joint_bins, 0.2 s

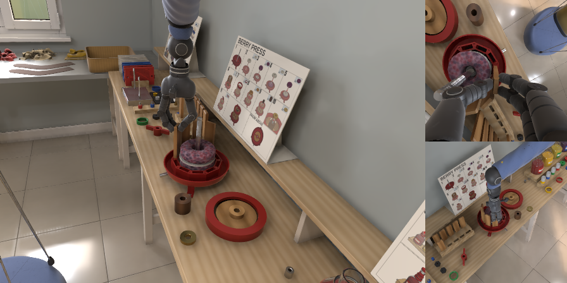R joints 100 38 -117 108 -68 2 22, 713 -200 973, -2 0 -100, -73 68 2, 6, tips 0 -16 176, 15 14 178, -15 13 178. Torso joints 828. Base. Camera 306 -1027 1452, 48 72 -50, 85 -52 8

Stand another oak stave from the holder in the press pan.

127 128 128 128 129 127 128 0 128 128 128 128 128 128 128 128 128 128 128 128 128
